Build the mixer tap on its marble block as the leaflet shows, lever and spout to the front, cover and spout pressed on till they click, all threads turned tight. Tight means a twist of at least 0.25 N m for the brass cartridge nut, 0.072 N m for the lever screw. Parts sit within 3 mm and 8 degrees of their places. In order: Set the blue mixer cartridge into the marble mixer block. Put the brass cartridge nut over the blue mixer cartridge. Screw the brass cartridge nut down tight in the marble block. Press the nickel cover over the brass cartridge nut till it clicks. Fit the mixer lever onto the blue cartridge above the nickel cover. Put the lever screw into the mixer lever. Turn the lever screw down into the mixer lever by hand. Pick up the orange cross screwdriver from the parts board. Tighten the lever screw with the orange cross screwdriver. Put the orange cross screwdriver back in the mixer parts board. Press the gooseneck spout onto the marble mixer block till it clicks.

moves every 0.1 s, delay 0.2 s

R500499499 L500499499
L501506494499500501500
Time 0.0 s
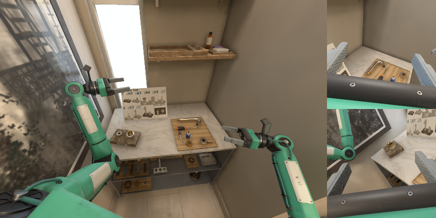C537 R574609348407506537537532587110e613642242 L450564390587507549549504413110e432636318 E518537

L503518487498500503500
L505532478496500506500
L506544470494501508500
L507551466493501509500e484527455
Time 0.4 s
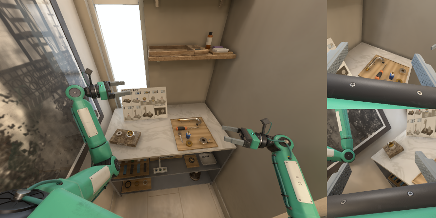C537 R575609348407506537537532587110e613642242 L452572385586513549549503413110e431641311 E518537

L508553465492501510500e479526450
L508553464492501510500
L508553465493501510500
L508552465493501510500
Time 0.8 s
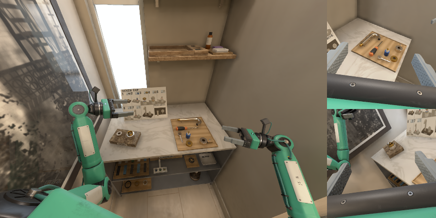C537 R575609348407506537537532587110e613642242 L455596370583531546548500413110e426652290 E518537

L507553465492501509500
L507553465492501509500
L507552465492501510500
L507553464492501510500e503505450
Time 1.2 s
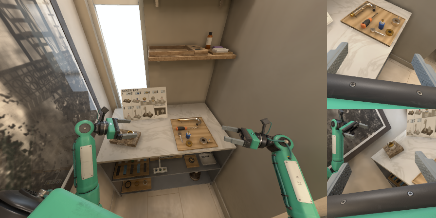C537 R575609348407506537537532587110e613642242 L459623354577550540548496412110e425659267 E518537

L507553464493501510500
L507552464493501510500
L507551465492501510500
L507553465492500510500
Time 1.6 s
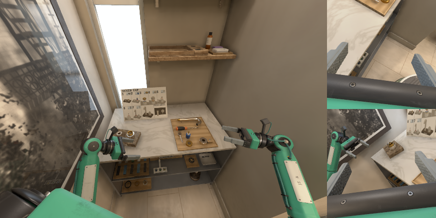C537 R575609348407506537537532587110e613642243 L462644340570563534548494412110e426660243 E518537

L506553465492500509500
L506552464492501509500
L506552464493501510500
L506551465493501510500
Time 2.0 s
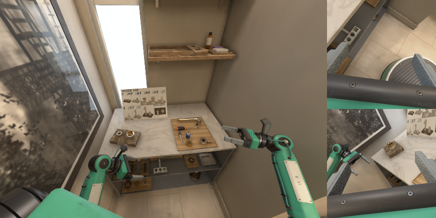C537 R575609348407506537537532587110e613642243 L465668325560576524548490413110e427656223 E518537

L506551464492500510500
L506550465492500509500
L506551464493501509500
L505545468494501509500
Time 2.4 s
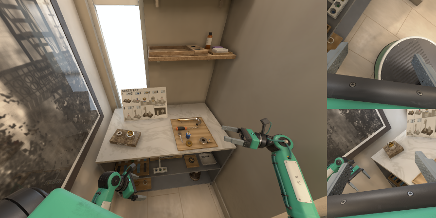C537 R575609348407506537537532587110e613642243 L469694308546588513549487414110e431651209 E518537

L504533476495500507500e504495489
L502518486497500504500
L500507494
L499501499
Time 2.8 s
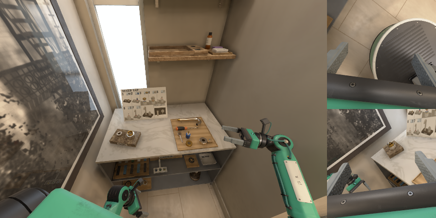C537 R575609348407506537537532587110e613642243 L471707299538592508550486415110e433649203 E518537

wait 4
L499499499
hold
hold
L499499500
B501500503
B503498511
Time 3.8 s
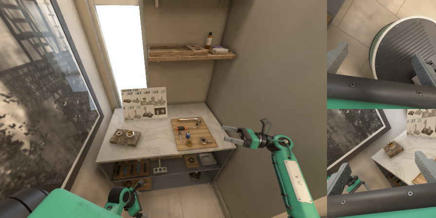C537 R575609348407506537537532587110e613642243 L470707299538592508550486415110e433649203 E518537

B507496521
B511495532
B514494542
B516492551
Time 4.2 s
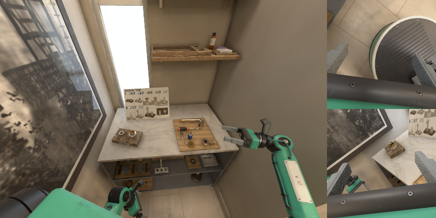C537 R575609349407506537537532587110e613642244 L470707299538592508550486415110e433649204 E518537

B519491558
B521490564
B523489570
B524489574
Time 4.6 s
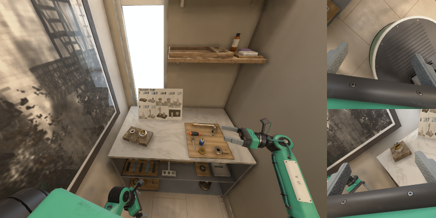C537 R575609349407506537537531588110e613642248 L470707299538592508550486415110e434649203 E518537

B526489577
B526489578
B525489576
B524489574
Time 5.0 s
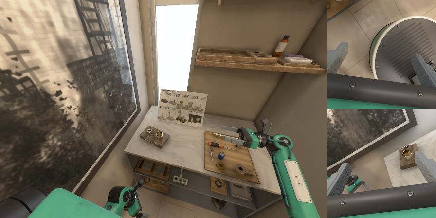C537 R575609348407506537537532587110e613642243 L470707299538592508550486415110e433649203 E518537

B523490570
B521490564
B519491559
B516492550
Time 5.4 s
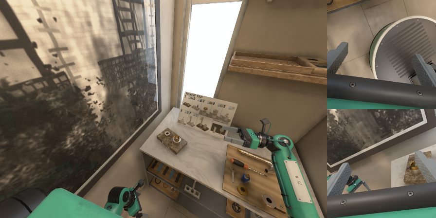C537 R575609348407506537537532588110e613642247 L470707299538592508550486415110e434649202 E518537

B513494541
B510495532
B507496522
B504498511
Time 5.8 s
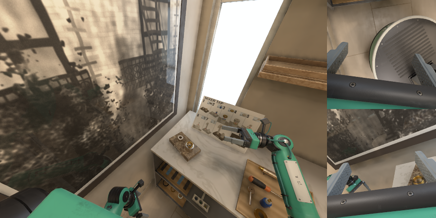C537 R574609348407506537537532588110e613642243 L470707299538592508550486415110e433648202 E518537

hold
hold
hold
R499497500 L500498500
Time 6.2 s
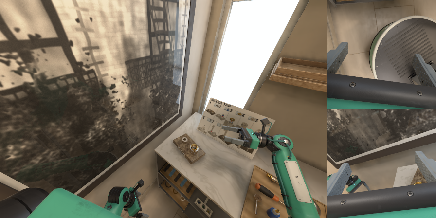C537 R575609348407506537537532588110e613642243 L470707299538592508550486415110e433649203 E518537

R499493500e500493501 L500493500e500494501
R499487499e500486500 L499487499e500487501
R499481499e500482500 L499482499e500482500
R499476499e500479502 L499477499e500481500
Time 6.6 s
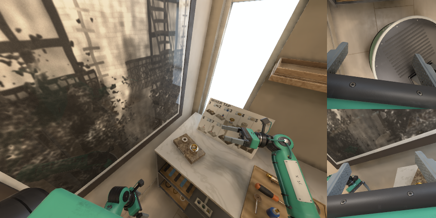C537 R575609348407506537537532587110e613642243 L470707299538592508550486415110e433649203 E518537

R499473499e501478502 L499474500e501480501
R499476499e501479501 L499477500e501480501
R499480499e500480501 L500480500e500481501
R499480499e500480501 L500480499e500481501
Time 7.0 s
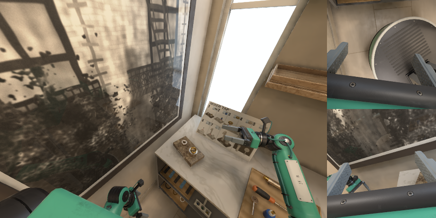C537 R575607348407506537537531587110e614640243 L470705299538592508550486415110e433647203 E518537

R499478499e500480501 L499479499e500480501
R499480499e499480501 L499481499e500481501
R499480499e499480501 L499481500e500480501
R499479499e500479501 L500479500e500480501
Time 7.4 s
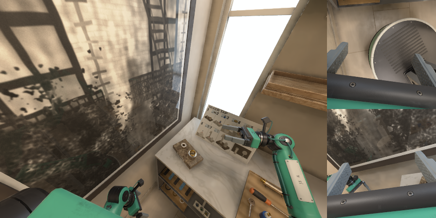C537 R575607348407506537537532587110e614641243 L470705299538592508550486415110e433648203 E518537

R499479499e500479501 L500479499e500480501
R499479499e500480501 L499480499e500480500
R499479499e500480501 L499479499e500480501
R499478499e500479501 L499479500e501480501
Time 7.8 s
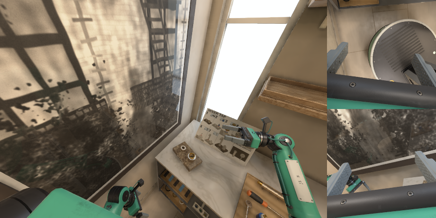C537 R575608348407506537537532587110e613640243 L470705299538592508550486415110e433647203 E518537

R499480499e500480501 L499481500e501480501
R499484499e498481500 L500485499e500480501
R499490499e498486499 L500490499e500485501
hold
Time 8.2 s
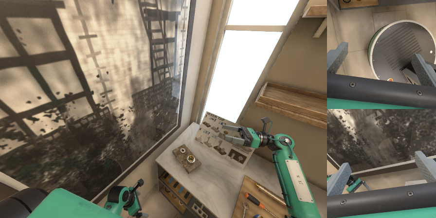C537 R575608348407506537537532587110e613641243 L470706299538592508550486415110e433647203 E518537

hold
hold
hold
hold
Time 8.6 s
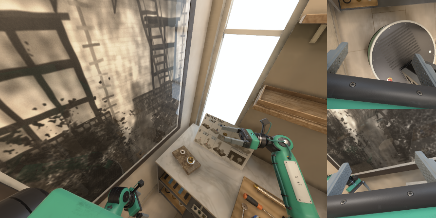C537 R575609348407506537537532587110e613642243 L470707299538592508550486415110e433649203 E518537

E496502
E477510
E446523
E413538
E390548
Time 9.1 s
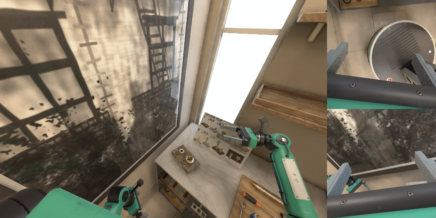C538 R568609352405506532532532589110e612641249 L467707297538592510555486417110e434648200 E515538

R499499499 E384550
E397544
E427531
hold
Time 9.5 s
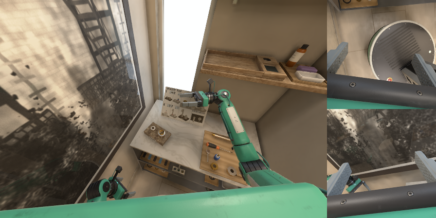C551 R499604372402506481484532594110e588637304 L437702274528592527588486455110e457644173 E485551

hold
hold
hold
hold
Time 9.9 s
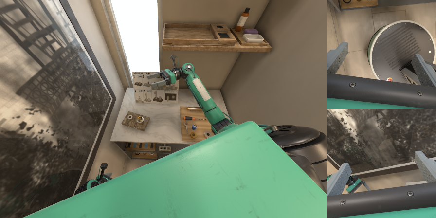C555 R479603371406506468471532590110e577636316 L432701266524592531594486467110e466643169 E477554

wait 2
R501501499499505503500
R502503499497512506500
R505505499495518509500
R507506500494523512500
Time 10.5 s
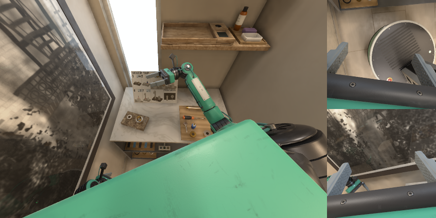C555 R479604371404503473475532591110e578639311 L432701266524592531594486468110e466642169 E477554

R508508500493525514500
R508507501493525514500e483525439
R509508501493526513500
R510509501494526513500
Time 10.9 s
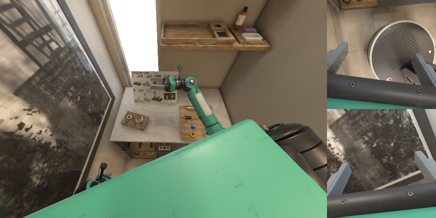C555 R483608372402484508501539592110e575650287 L432701266524592531594486468110e466643169 E477554

R511509501494525513500
R512508501493524513500
R510507500495520511500
R507505499497515508500
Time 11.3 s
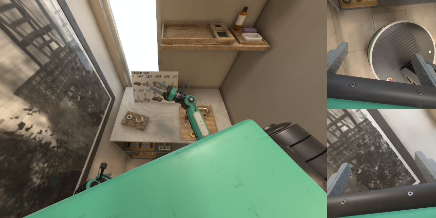C555 R489612374420467551529553580110e561656261 L432701266524592531594486468110e466643169 E477554

R503503500498508504500
hold
R501499499
hold
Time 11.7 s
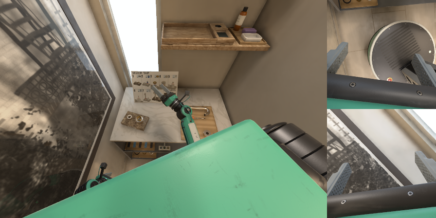C555 R491614374431464562536558573110e553655252 L432701267524592531594486468110e466643170 E477554

hold
hold
R499498498
R499497498
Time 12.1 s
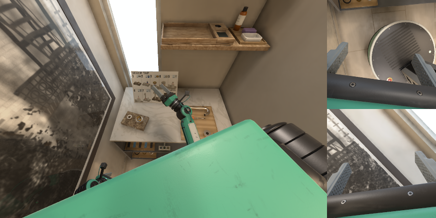C555 R491614374431464562536558573110e553655252 L432701266524592531594486468110e466643169 E477554

hold
hold
hold
R501499499500500501500
R504499502498501503500
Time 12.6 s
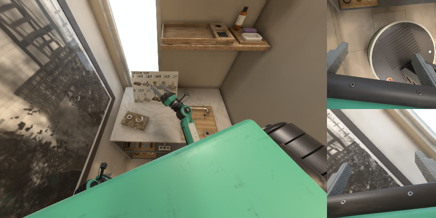C555 R490614374431464562535558573110e553655252 L432701266524592531594486468110e466643169 E477554

R507499506496502505500e501501502
R511500511493503508500e505501505
R516501516490504511500e507500506
R520503520488505514500e509500508
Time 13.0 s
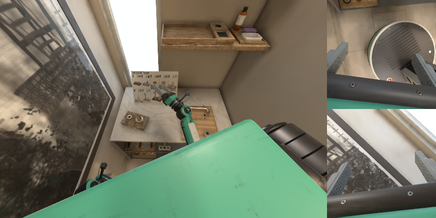C555 R494614378437463568532567567110e554655253 L432701266524592531594486468110e466643169 E477554

R524506523486506517500e511501509
R528511526483507519500e513501510
R532516529480507521500e515500512
R535523531477509523500e515499513
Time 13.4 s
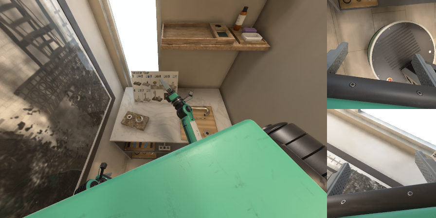C555 R504617388451465579518585549110e559656257 L432701266524592531594486468110e466643169 E477554

R538531531475510524500e517499513
R539538529473511526500e518498515
R540547527470513527500
R541554522469514527500
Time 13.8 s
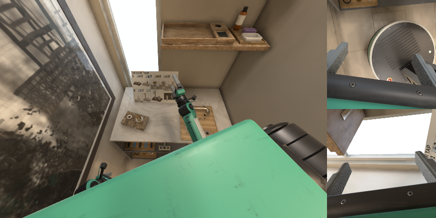C555 R522633403476488596482598508110e566655263 L432701266524592531594486468110e466643169 E477554

R540560515467515526500e522496518
R538564508466517525500e524494519
R535565499465518525500e523493519
R531563489464520528500e522492518
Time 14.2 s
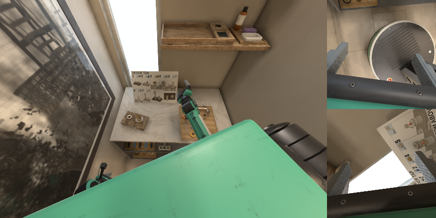C555 R539661409496532595442576471110e575653270 L432701266524592531594486468110e466643169 E477554

R527559480464524531500e523492518
R522551472465526530500e522491517
R518543466464527528500e521490517
R514534461464527524500e520490517
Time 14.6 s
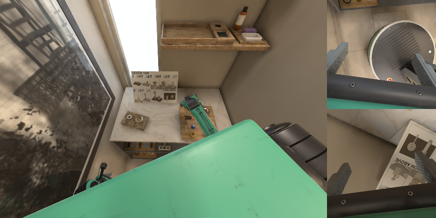C555 R549684402500572569409529470110e585650277 L432701266524592531594486468110e466643169 E477554

R511525459466526519500e519490516
R509517458467525515500e518489515
R508508458468523513500e516489514
R507500460470521510500e514490513
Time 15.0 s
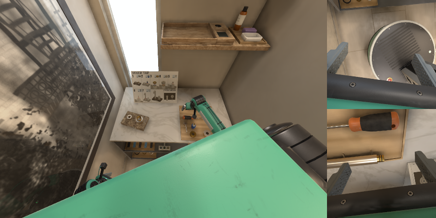C555 R555697382491598519401489511110e593645284 L432701266524592531594486468110e466643169 E477554

R507494463472518507500e513490512
R506490468475515504500e511491511
R505488472478513502500e510492510
R505488477481510502500e508493508
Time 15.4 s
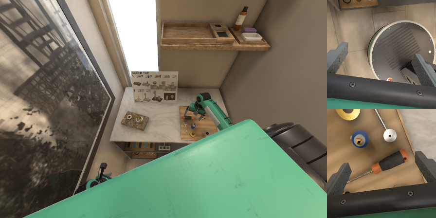C555 R558695367482597483409490541110e600641288 L432701266524592531594486468110e465643169 E477554

R505488482485507501500e506494507
R503490487489505500500e504496505
R502493491493503500500e503498504
R500496495e501499502
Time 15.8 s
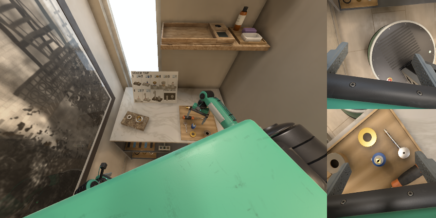C555 R560691360478591466414499551110e603639291 L432701266524592531594486468110e465643169 E477554

R499498498499500500500
hold
hold
hold
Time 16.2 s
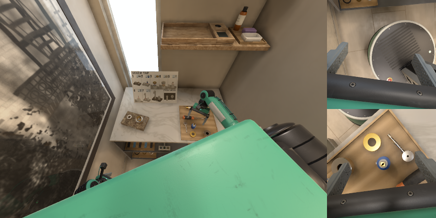C555 R560690359478590463415500552110e603638291 L432701266524592531594486468110e466643169 E477554

hold
R500499499
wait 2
R500511499e506495504
R500522499e507494505
R500516499
hold
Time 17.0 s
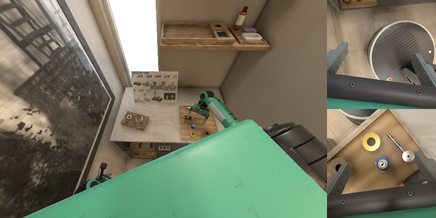C555 R560696359478590463415500552110e605637292 L432701266524592531594486468110e465643169 E477554

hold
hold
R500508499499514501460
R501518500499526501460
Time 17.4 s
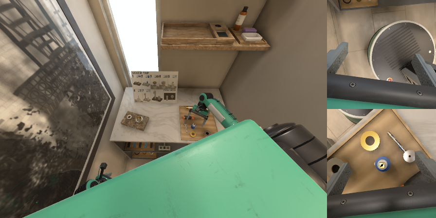C555 R560697359477590464416500555107e605637292 L432701266524592531594486468110e466643169 E477554

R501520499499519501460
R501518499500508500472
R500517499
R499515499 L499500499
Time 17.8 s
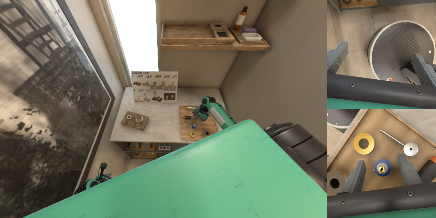C555 R560706359467589469432500573046e602640288 L432701266524592531594486468110e465643169 E477554

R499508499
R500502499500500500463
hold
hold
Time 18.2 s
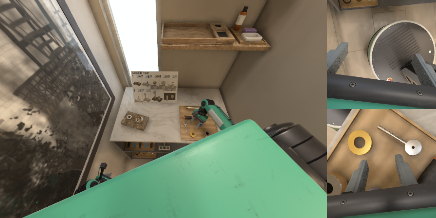C555 R560710359467589469432500573026e600641288 L432701266524592531594486468110e466643169 E477554

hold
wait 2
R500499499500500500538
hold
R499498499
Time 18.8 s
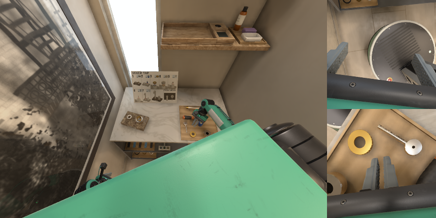C555 R560710359467589469432500573023e600641288 L432701266524592531594486468110e465643169 E477554

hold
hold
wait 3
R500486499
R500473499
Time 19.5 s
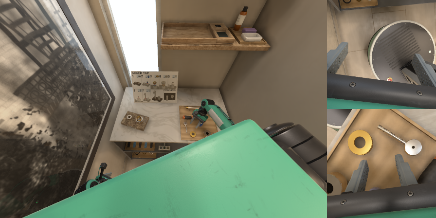C555 R560710359467589469432500573046e600641288 L432701266524592531594486468110e465643169 E477554

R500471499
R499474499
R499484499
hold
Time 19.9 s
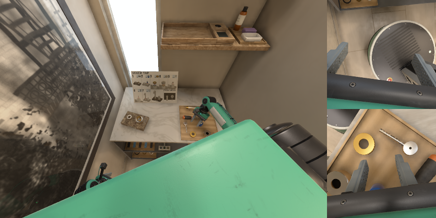C555 R560698359467589469432500573046e604639287 L432701266524592531594486468110e465643169 E477554

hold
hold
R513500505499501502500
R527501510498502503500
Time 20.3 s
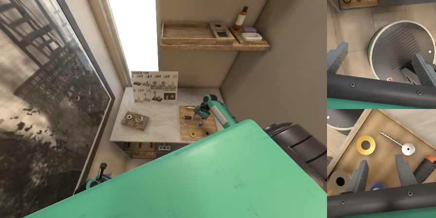C555 R560697359467589469432500573046e604639287 L432701266524592531594486468110e465643169 E477554

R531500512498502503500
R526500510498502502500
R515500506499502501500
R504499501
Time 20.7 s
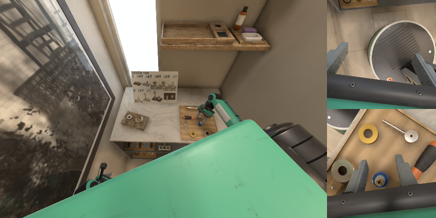C555 R572698364462587467434500575046e606636291 L432701266524592531594486468110e465643169 E477554

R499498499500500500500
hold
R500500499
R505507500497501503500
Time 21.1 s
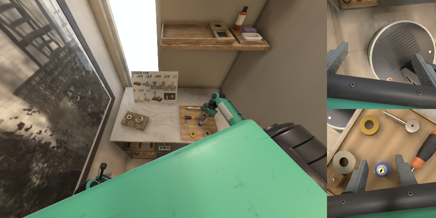C555 R574698365462586467434500576046e607636292 L432701266524592531594486468110e465643169 E477554

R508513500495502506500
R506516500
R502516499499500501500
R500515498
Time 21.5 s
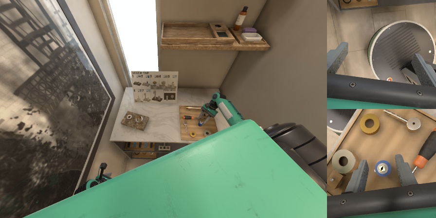C555 R576703365456582463436500577046e604636295 L432701266524592531594486468110e465643169 E477554

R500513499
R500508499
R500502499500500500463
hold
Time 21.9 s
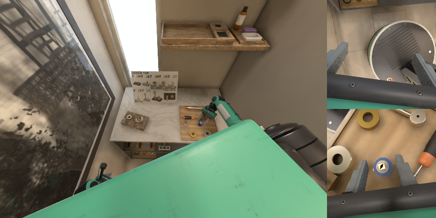C555 R576709365456582463436500576046e602636297 L432701266524592531594486468110e465643169 E477554

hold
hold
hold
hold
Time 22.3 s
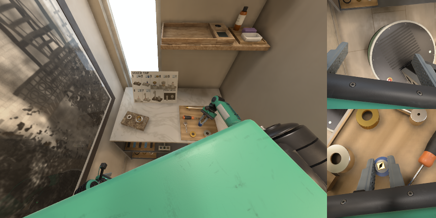C555 R576709365456582463436500576021e602636297 L432701266524592531594486468110e465643169 E477554

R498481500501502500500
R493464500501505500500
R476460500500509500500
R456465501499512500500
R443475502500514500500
